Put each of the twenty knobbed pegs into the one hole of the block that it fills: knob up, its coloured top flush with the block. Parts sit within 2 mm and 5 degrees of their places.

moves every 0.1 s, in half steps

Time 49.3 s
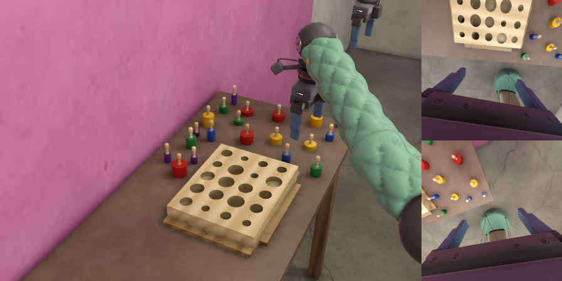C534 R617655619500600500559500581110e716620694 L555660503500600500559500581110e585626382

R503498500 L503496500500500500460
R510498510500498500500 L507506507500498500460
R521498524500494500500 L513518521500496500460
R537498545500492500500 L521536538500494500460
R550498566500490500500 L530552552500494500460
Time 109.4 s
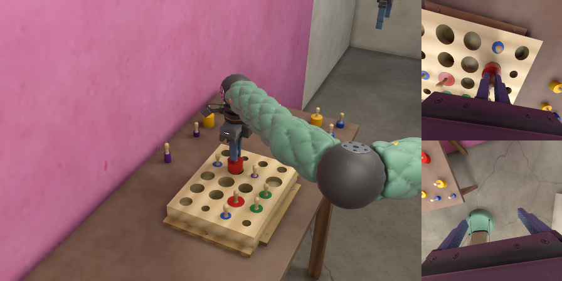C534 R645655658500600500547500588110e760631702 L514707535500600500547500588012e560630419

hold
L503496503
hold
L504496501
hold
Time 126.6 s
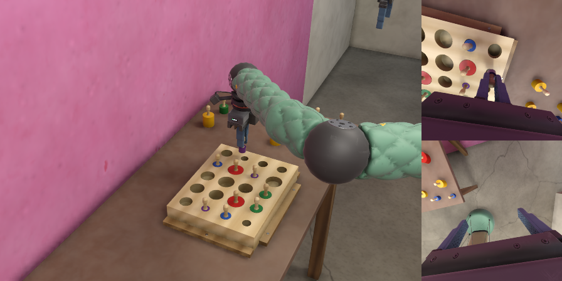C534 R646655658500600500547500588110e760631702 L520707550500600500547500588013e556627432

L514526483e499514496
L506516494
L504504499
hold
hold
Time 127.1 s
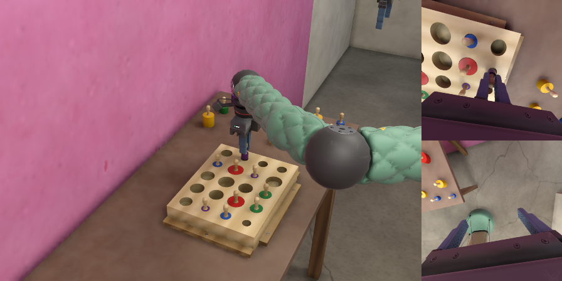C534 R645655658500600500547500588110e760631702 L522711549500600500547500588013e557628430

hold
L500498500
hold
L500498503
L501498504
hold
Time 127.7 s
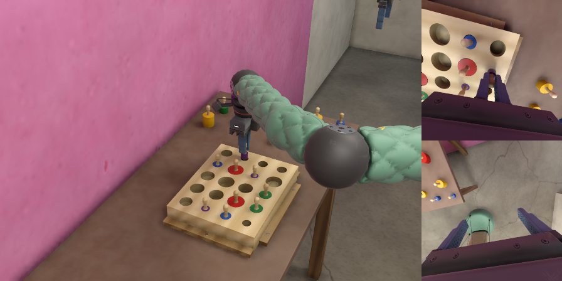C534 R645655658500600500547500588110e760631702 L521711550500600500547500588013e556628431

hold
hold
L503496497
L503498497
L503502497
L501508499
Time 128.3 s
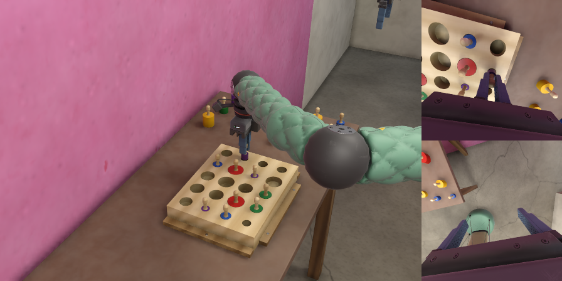C534 R645655658500600500547500588110e760631702 L522712549500600500547500588013e556628430

L501516499
L501520499
L503516500
L503508500
L501502499
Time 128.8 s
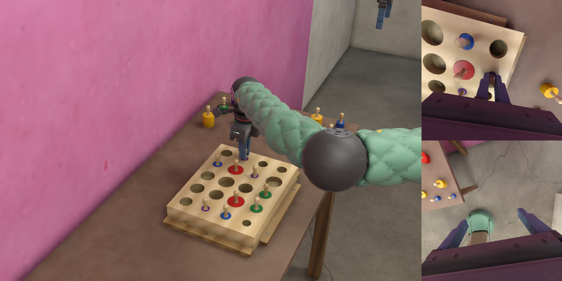C534 R645655658500600500547500588110e760631702 L521716549500600500547500588013e556630431

hold
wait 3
L503498500500500500521
hold
hold
hold
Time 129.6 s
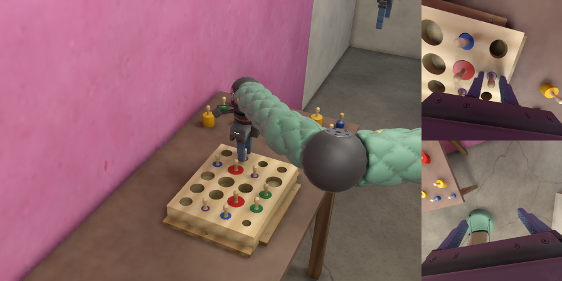C534 R645655658500600500547500588110e760631702 L522716549500600500547500588034e556631431

L501494499
L501478499
L503458500e499486513
L507436507e500476514
L514424517e499474521
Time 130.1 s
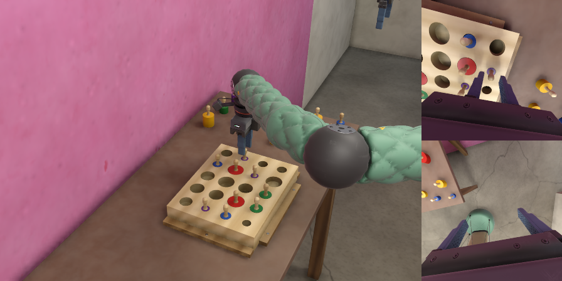C534 R645655658500600500547500588110e760631702 L522708550500600500547500588034e557627430

L530438538e494474537
L543468556e487482558
L553494569e483492571
L557512573e482500578
L557520573e483502579
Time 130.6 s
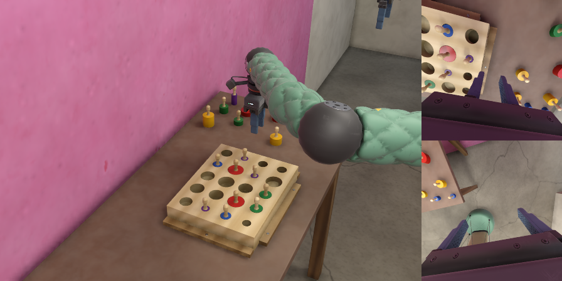C534 R645655658500600500547500588110e760631702 L533702565500600500547500588034e554622443

L557520573e485504581
L555522569e488502583
L554526568
L543528556
L533530541
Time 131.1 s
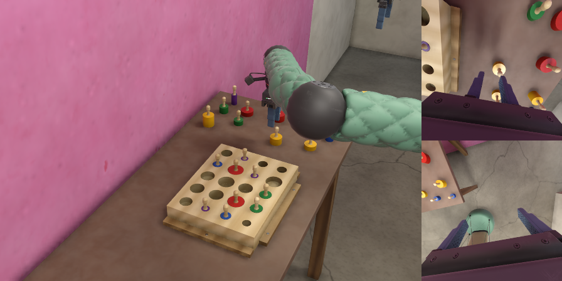C534 R646655658500600500547500588110e760631702 L547709585500600499547501588034e552622462

L520526523
L510520510
L503508500
hold
L500498497
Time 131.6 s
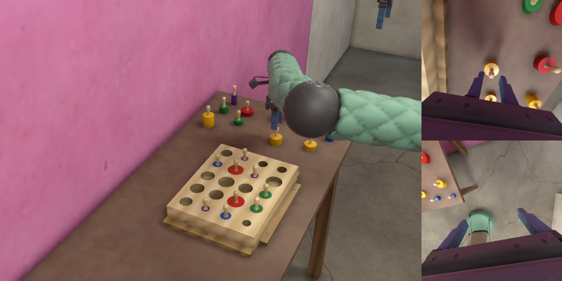C534 R646655658500600500547500588110e760631702 L550714588500600500547500588034e551625466

hold
hold
hold
L501496496
hold
L501496496
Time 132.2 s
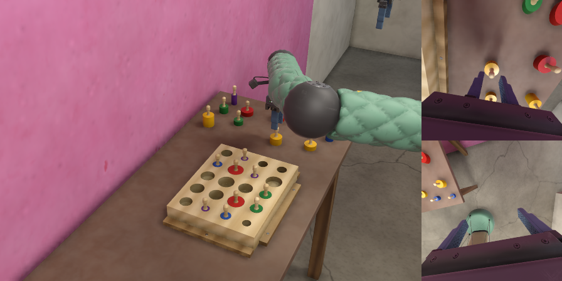C534 R646655658500600500547500588110e760631702 L550714588500600500547500588034e551625466

hold
hold
L500518497e497510517
L499538499
L499538499
L500530497
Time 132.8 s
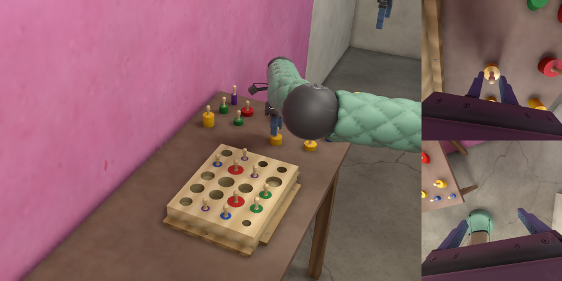C534 R646655658500600500547500588110e760630702 L550721588500600499547500588034e551627467

L500514497
hold
hold
L501496499500500500466
hold
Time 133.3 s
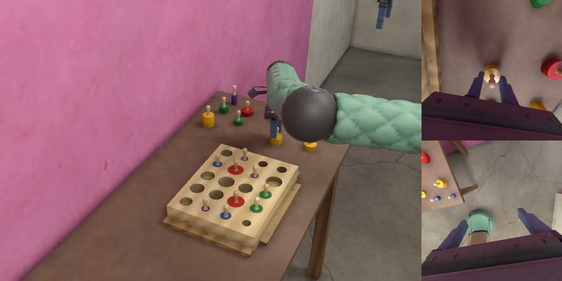C534 R646655658500600500547500588110e760630702 L550723588500600500547500588034e550628467

hold
hold
L501496496
L499482493
L496466484
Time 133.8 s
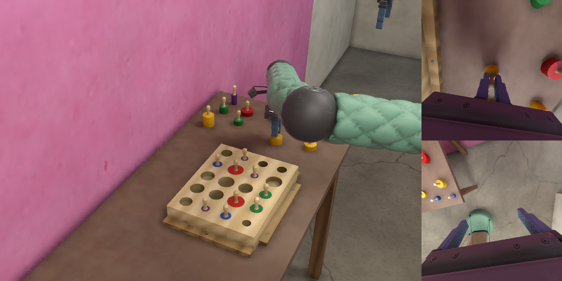C534 R646655658500600500547500588110e760630702 L550721588500600499547500588013e550628467

L489452466e504486473
L479442445e507480450
L471442427e510484433
L469448415e511492426
L466454410e512502422
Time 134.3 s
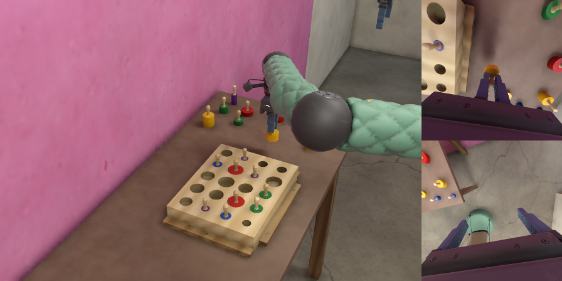C534 R646655658500600500547500588110e760631702 L544708572500600500547500588013e553623449

L464456411500500500500e515502422
L463462410e518502425
L463464410e520506426
L466466410e520512432
L464468408e522512432
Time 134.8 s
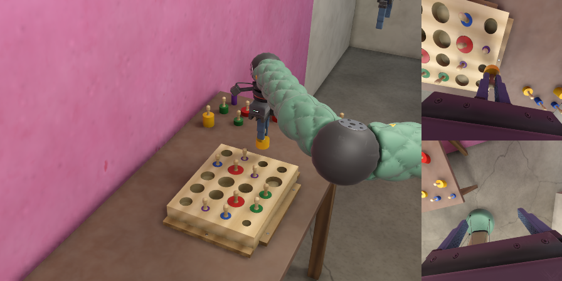C534 R646655658500600500547500588110e760631702 L533698547500600500547500588013e560624424

L464472408e524514433
L464474408e524516439
L463480404e527520436
L466492410e524522448
L473522428e518524459
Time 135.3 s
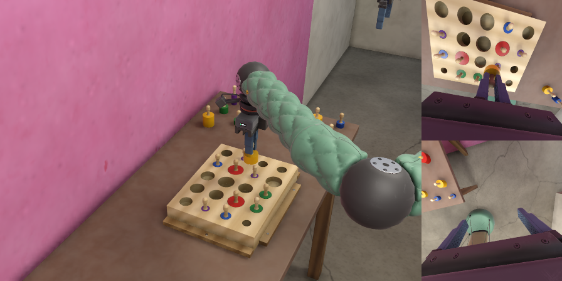C534 R645655658500600500547500588110e760631702 L523693522500600500547500588013e568629403

L481550448e508526477
L491560472e499522496
L499554493e493512507
L503538503
L504522501
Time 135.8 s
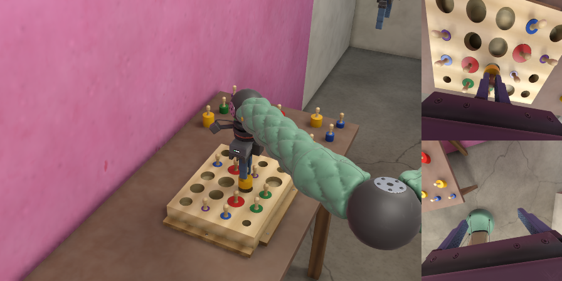C534 R645655658500600500547500588110e760631702 L520707515500600500547500588013e570634399

L504508499
hold
hold
hold
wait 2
L503494503
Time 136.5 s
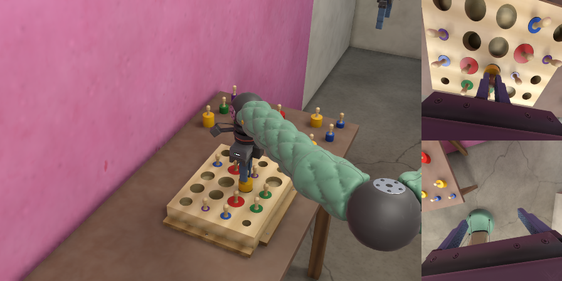C534 R645655658500600500547500588110e760631702 L520709514500600500547500588013e570635399

L504494504
hold
L504496501
hold
hold
L500502500
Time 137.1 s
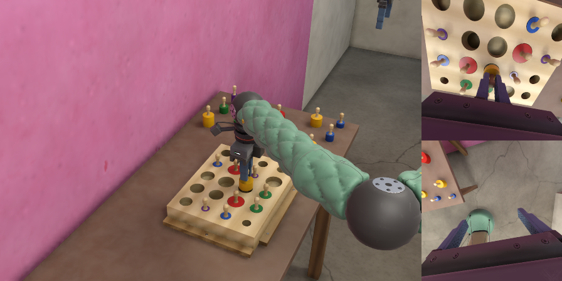C534 R645655658500600500547500588110e760631702 L520709515500600500547500588013e570634399

L500510500
L503514500
L503518500
L503520500
L503518500
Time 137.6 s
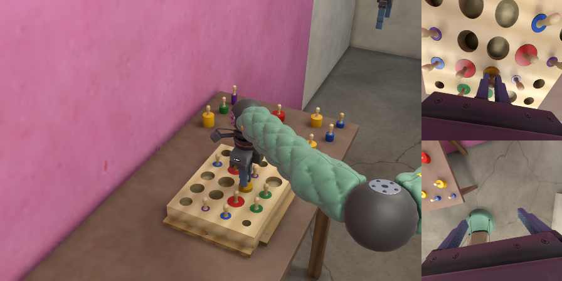C534 R645655658500600500547500588110e760631702 L520714515500600500547500588013e569636400

L503512500
L503506500
hold
L503498500
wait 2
L503496500500500500521
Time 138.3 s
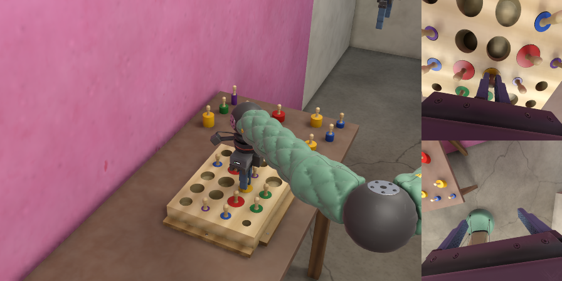C534 R645655658500600500547500588110e760631702 L520716515500600500547500588013e569637400

hold
hold
hold
L501486501
L501468501
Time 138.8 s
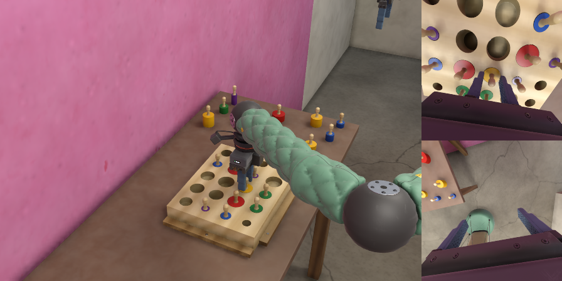C534 R645655658500600500547500588110e760631702 L520714515500600500547500588034e569637400

L506446503e497482508
L513424510e497474511
L528428531e490470524
L550454555
L562478570
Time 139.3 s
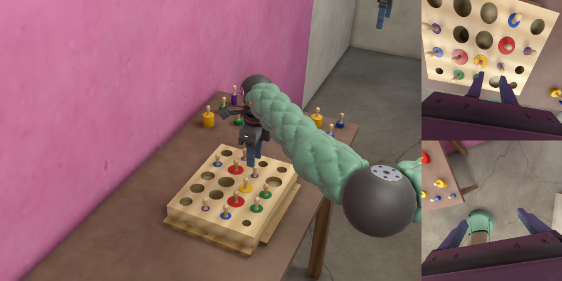C534 R646655658500600500547500588110e760631702 L528700524500600500547500588034e568631403

L567494575
L568502576e471476567
L570506575
L568506573
L568510573e471486578
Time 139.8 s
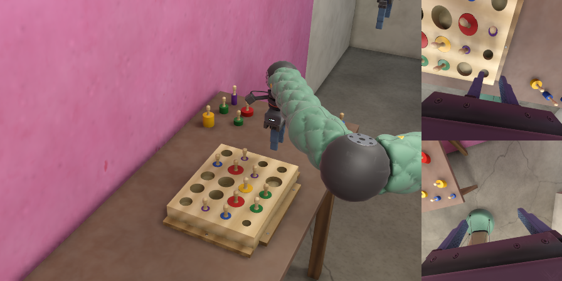C534 R645655658500600500547500588110e760631702 L546702545500600500547500588034e561626419

L568512573e472484582
L567512572e475486582
L564514572e476490586
L565516573e476496592
L568520573e479496595
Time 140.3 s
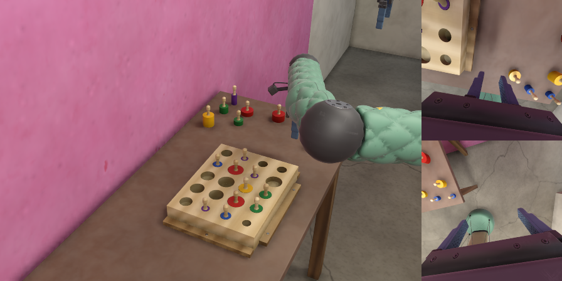C534 R645655658500600500547500588110e760631702 L564707565500600499547500588034e555621440

L567522572
L558524563
L548526551
L533526532
L518524518e494510540
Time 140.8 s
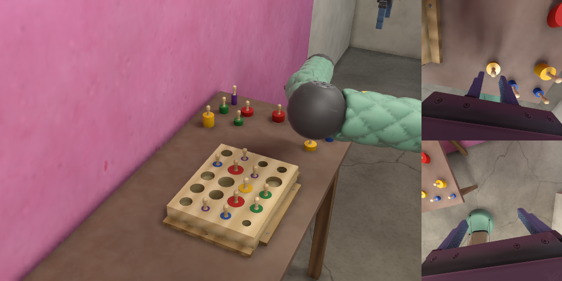C534 R646655658500600500547500588110e760631702 L577714580500600499547500588034e552622460

L507516507
hold
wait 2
L501498499
hold
L500500494
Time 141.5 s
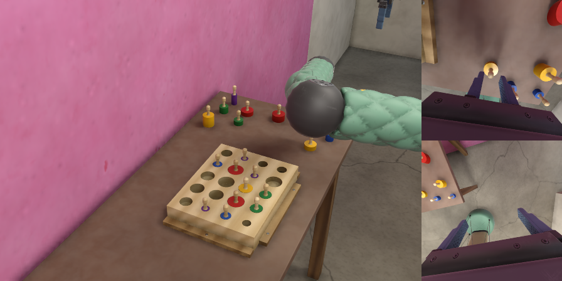C534 R646655658500600500547500588110e760631702 L578716580500600500547500588034e552622463

hold
hold
hold
hold
L500518497
L500536497
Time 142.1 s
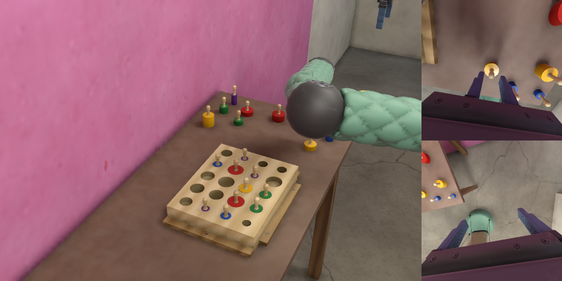C534 R646655658500600500547500588110e760631702 L577718580500600500547500588034e552623462

L500538497
L499526499
L501514499
hold
hold
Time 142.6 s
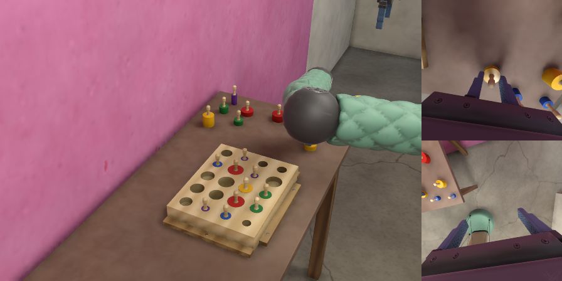C534 R646655658500600500547500588110e760631702 L577725580500600500547500588034e551627464

L500498497500500500466
hold
hold
hold
hold
hold
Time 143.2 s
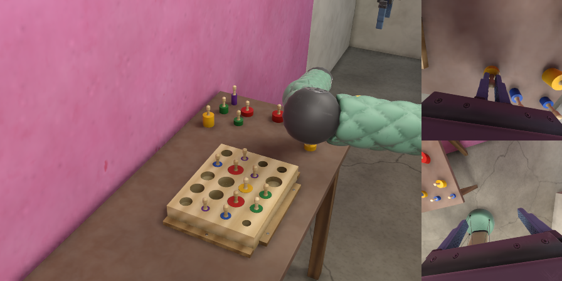C534 R646655658500600500547500588110e760631702 L577725580500600499547500588013e551627464

L500494497
L497480494
L491464492e503486494
L473446482e506478477
L452436469e507482456
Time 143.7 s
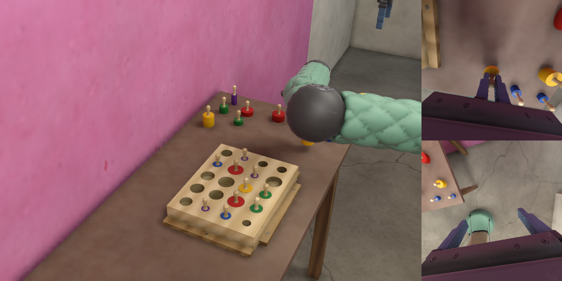C534 R646655658500600500547500588110e760630702 L573716577500600500547500588013e552624460

L433436456e508490441
L423446449e510494442
L418454447e510500445
L415460447e508506449
L415466447e508506455
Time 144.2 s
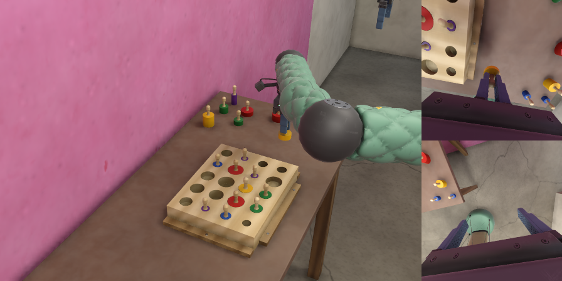C534 R646655658500600500547500588110e760631702 L551703564501600500547500588013e555621441

L412470444e508506458
L412472444e508508463
L412472444e508506466
L412476444e506510475
L409476444e504510479
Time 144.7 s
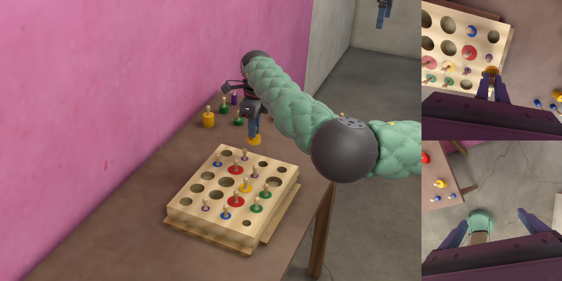C534 R645655658500600500547500588110e760631702 L526696548501600500547500588013e558623428

L411480445e503510486
L409480444e501510490
L414490445e500510494
L414502445e497512500
L421528449e494518506
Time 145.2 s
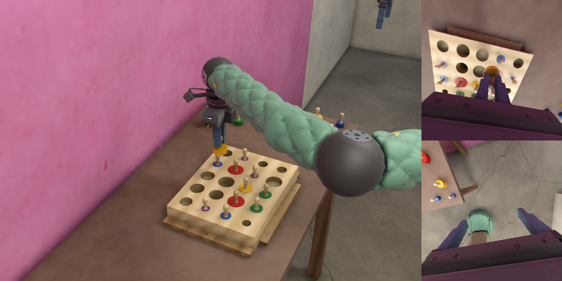C534 R645655658500600500547500588110e760631702 L500695533501600500547500588013e560625422

L438552461
L465562476
L490556493
L501542499
L504526501
